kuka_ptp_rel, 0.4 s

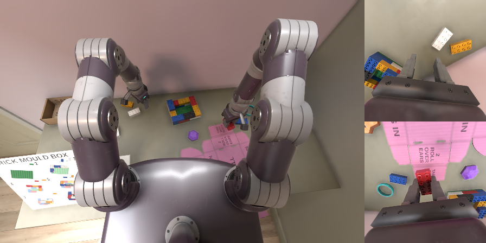R joints 7 42 11 122 -3 6 -26, 372 -228 109, -1 0 -100, -37 93 0, 30. L joints 3 44 28 81 1 27 -44, 492 207 95, 1 0 -100, 65 76 0, 46. Torso joints 789. Base. Head 0 63. Camera 7 -1 844, 45 0 -89, 0 -100 0

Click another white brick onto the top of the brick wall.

R: PTP_REL {A1 -14.43, A2 3.37, A3 -2.26, A4 -7.91, A5 -0.91, A6 6.81, A7 17.10}
R: GRIP(0.0)
L: PTP_REL {A1 5.19, A2 0.52, A3 0.14, A4 -0.46, A5 -0.17, A6 -0.05, A7 -20.72}
